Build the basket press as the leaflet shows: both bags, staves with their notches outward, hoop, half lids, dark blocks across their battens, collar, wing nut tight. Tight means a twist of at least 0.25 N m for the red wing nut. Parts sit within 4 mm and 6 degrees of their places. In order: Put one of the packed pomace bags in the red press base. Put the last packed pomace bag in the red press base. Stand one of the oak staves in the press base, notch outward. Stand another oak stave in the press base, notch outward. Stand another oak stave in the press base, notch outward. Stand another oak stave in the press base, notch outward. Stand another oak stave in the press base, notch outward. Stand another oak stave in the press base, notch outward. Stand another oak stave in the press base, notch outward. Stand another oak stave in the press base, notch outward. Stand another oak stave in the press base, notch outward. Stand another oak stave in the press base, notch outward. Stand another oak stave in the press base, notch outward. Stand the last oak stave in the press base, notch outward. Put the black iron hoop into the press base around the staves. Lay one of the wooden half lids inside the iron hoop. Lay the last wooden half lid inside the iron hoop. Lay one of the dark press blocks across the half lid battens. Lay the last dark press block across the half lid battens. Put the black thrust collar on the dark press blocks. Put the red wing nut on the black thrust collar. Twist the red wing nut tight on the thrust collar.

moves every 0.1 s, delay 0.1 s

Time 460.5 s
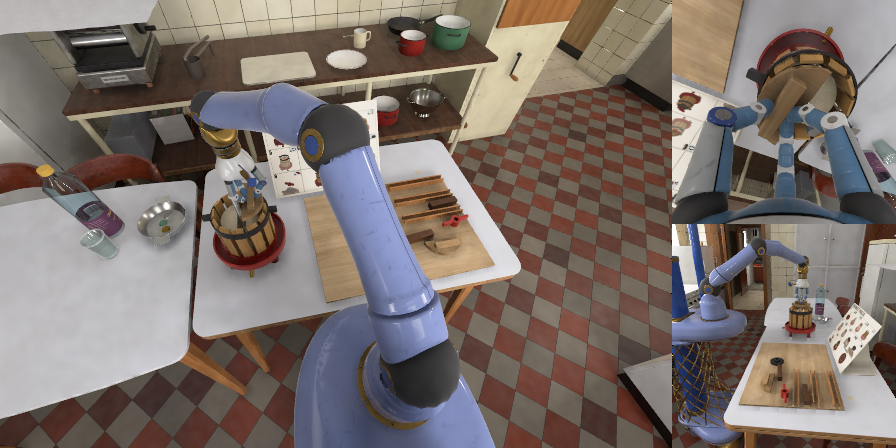C554 R442643381505600500402505483011t500479647i507507644m494507644e501561333 E487554

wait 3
R500500500
hold
hold
R497501500
R494503499500499499500
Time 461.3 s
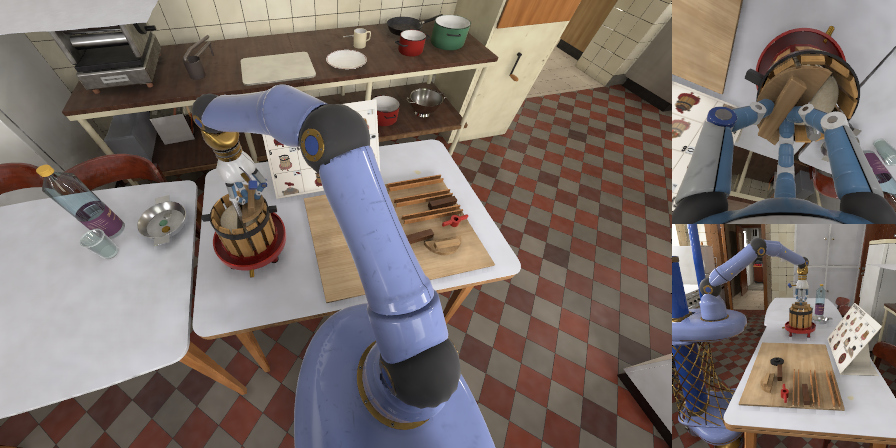C554 R442644381504600500401504483011t500479647i507507644m494507644e501561333 E487554

R494504499500499498500
R496504499
R497504499
R498504499
R498504499500500499500
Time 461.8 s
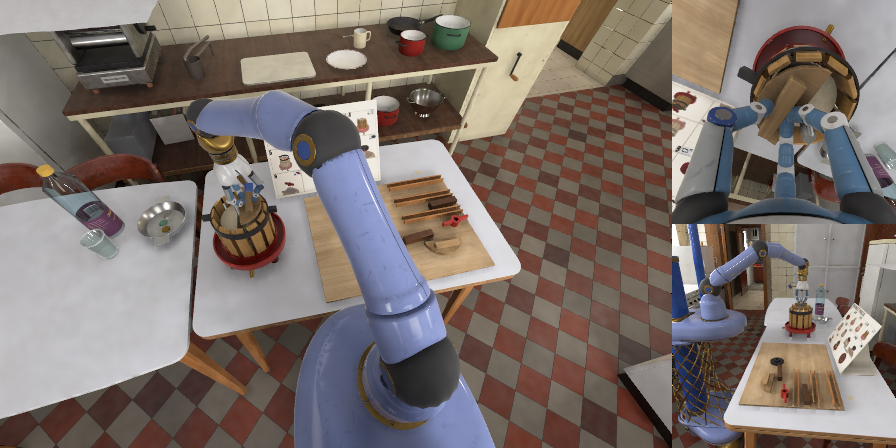C554 R439646381506600500402506483011t500479647i507507644m494507644e498563333 E487554

R499504499
R500507500
R501511500
R500513500
R500513500
